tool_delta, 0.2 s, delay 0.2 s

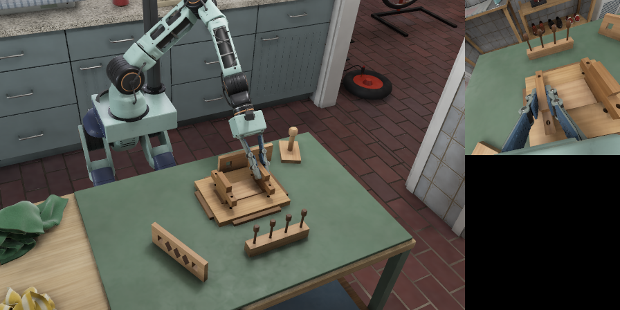R 147 929 1071, 32 70 -64, -90 1 -44, 18. Base. Camera 1017, 4 63 78, 100 -6 0

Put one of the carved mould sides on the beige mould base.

R503500498500500500520 B500500500
